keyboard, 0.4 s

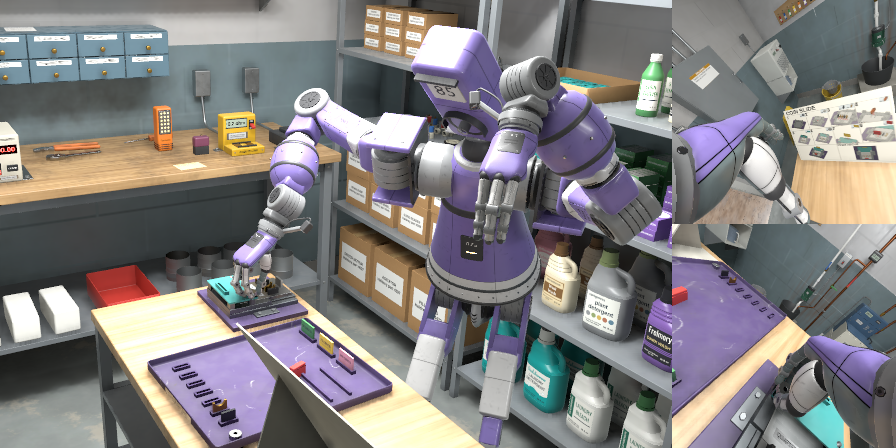R -163 764 1578, 0 100 0, -75 -1 -66, 13, tips 14 33 123, 24 58 124, 6 65 125, -10 43 56. L 249 380 1056, 0 100 0, 39 0 92, 96, tips 15 12 123, 21 -106 124, 4 -106 125, -13 -107 122. Base. Camera 834, 1 35 94, 100 -4 0

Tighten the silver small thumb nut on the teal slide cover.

R> q1 z6 thumb -1 -8 2 index 1 6 1 middle 1 6 1
